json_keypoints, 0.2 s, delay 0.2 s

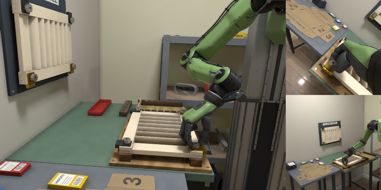R 307 -402 62, 4 5 -100, 21 -98 -4, 14, tips 8 31 124, 25 59 124, 6 61 125, -10 43 56. Base. Camera 950 -539 364, -97 -5 -23, -7 100 4
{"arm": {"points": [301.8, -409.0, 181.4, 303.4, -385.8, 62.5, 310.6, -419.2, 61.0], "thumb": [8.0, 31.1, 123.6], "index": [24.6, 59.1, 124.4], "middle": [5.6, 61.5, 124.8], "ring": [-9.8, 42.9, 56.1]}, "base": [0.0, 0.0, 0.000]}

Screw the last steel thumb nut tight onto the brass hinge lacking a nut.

{"arm": {"points": [303.5, -410.6, 180.0, 305.2, -393.2, 60.8, 304.5, -413.6, 59.6], "thumb": [23.5, 66.1, 107.5], "index": [20.9, 44.4, 118.1], "middle": [5.7, 45.2, 116.9], "ring": [-9.8, 42.2, 55.7]}}
